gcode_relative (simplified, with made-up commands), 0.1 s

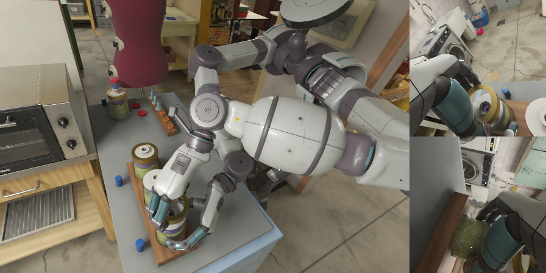R 725 476 84, 91 -13 -39, 15 99 0, 79, tips 22 8 154, 34 108 155, 9 108 154. L 730 477 190, 0 0 -100, -69 -73 0, 78, tips 21 -8 153, 34 -107 155, 9 -106 154. Camera 783 772 673, -27 -71 -64, -96 27 11

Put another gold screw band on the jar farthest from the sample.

T1 G91 G1 X0.0 Y0.0 Z0.0 A0.0 B0.0 C0.0 S64.7
T2 G91 G1 X0.0 Y0.0 Z-6.1 A0.0 B0.0 C0.0 S63.5
